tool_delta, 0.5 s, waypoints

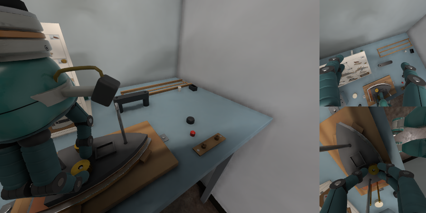R -123 158 93, 0 100 -1, 12 0 -99, 21, tips 0 -20 145, 12 18 146, -12 19 146. L -241 -176 312, -1 86 51, 99 -6 13, 126, tips 0 75 145, 12 -74 147, -12 -74 147. Base. Head -8 32. Camera 226, 0 53 85, 100 0 0

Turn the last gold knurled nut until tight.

R499500503500500415503t500499500i500502500m500501500 L500500500 B500500500 E500500
